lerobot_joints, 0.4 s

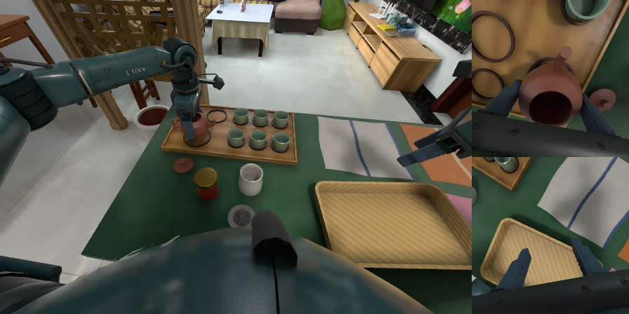R joints 72 80 -60 119 -85 83 -5, 412 -312 170, 24 24 -94, 70 -71 0, 65. L joints 85 35 -89 78 -94 88 -43, 547 203 65, 0 0 -100, -100 -8 0, 86. Torso joints 286. Base. Head 8 50. Camera 106 11 459, 64 9 -76, 14 -99 0
{"right_j1.pos": 72.3, "right_j2.pos": 79.8, "right_j3.pos": -59.8, "right_j4.pos": 119.3, "right_j5.pos": -84.7, "right_j6.pos": 82.7, "right_j7.pos": -5.2, "right_grip.pos": 59, "left_j1.pos": 84.8, "left_j2.pos": 35.2, "left_j3.pos": -88.6, "left_j4.pos": 77.9, "left_j5.pos": -93.9, "left_j6.pos": 87.8, "left_j7.pos": -42.7, "left_grip.pos": 78, "t1.pos": 285.9, "forward.pos": 0.0, "left.pos": 0.0, "turn_left.pos": 0.0, "pan.pos": 8.0, "tilt.pos": 49.9}

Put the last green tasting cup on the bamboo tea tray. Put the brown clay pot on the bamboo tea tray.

{"right_j1.pos": 72.1, "right_j2.pos": 80.5, "right_j3.pos": -59.8, "right_j4.pos": 119.6, "right_j5.pos": -84.3, "right_j6.pos": 82.7, "right_j7.pos": -5.6, "right_grip.pos": 59, "left_j1.pos": 84.6, "left_j2.pos": 35.3, "left_j3.pos": -88.6, "left_j4.pos": 78.0, "left_j5.pos": -93.9, "left_j6.pos": 87.6, "left_j7.pos": -42.7, "left_grip.pos": 75, "t1.pos": 286.0, "forward.pos": -0.1, "left.pos": 0.0, "turn_left.pos": 0.0, "pan.pos": 8.0, "tilt.pos": 49.7}
